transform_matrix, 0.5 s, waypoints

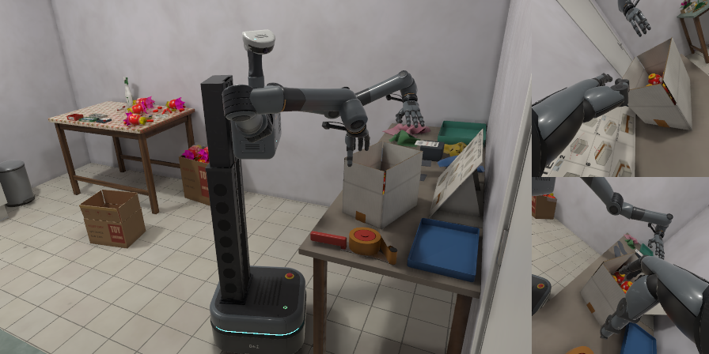R 424 -244 316, 2 14 -99, 26 96 14, 96, tips 17 -13 122, 29 106 123, 6 107 124, -18 106 121. L 683 169 276, 0 -30 -95, -1 95 -30, 46, tips 56 -86 79, 33 -142 96, 6 -153 101, -22 -144 97. Base. Camera 325 -1570 820, -15 90 -40, 99 14 -5
right matrix: -0.966 0.256 0.024 0.424 0.257 0.957 0.136 -0.244 0.012 0.138 -0.990 0.316; gripper: 0.096; thumb: 0.017 -0.013 0.122; index: 0.029 0.106 0.123; middle: 0.006 0.107 0.124; ring: -0.018 0.106 0.121
left matrix: -1.000 -0.011 0.000 0.683 -0.010 0.955 -0.297 0.169 0.004 -0.297 -0.955 0.276; gripper: 0.046; thumb: 0.056 -0.086 0.079; index: 0.033 -0.142 0.096; middle: 0.006 -0.153 0.101; ring: -0.022 -0.144 0.097
base: 0.000 0.000 0.000

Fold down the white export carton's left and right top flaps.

right matrix: -0.966 0.256 0.023 0.424 0.257 0.957 0.136 -0.244 0.013 0.138 -0.990 0.298; ring: -0.018 0.107 0.121
left matrix: -1.000 -0.011 0.000 0.684 -0.010 0.955 -0.297 0.169 0.004 -0.297 -0.955 0.259; gripper: 0.048; thumb: 0.050 -0.083 0.081; index: 0.033 -0.143 0.097; middle: 0.006 -0.152 0.102
base: 0.000 0.000 0.001
